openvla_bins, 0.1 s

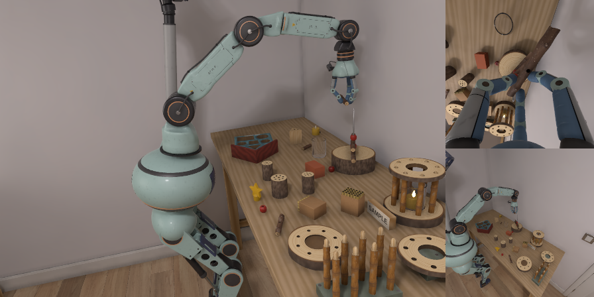R 471 -189 1254, 13 92 36, 98 -7 -18, 25, tips 0 -14 147, 20 12 147, -20 13 147. Base. Camera 584, -12 -93 -35

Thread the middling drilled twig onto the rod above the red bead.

129 124 110 130 135 131 17 128 128 128 128 128 128 128 128 128 128 128 128
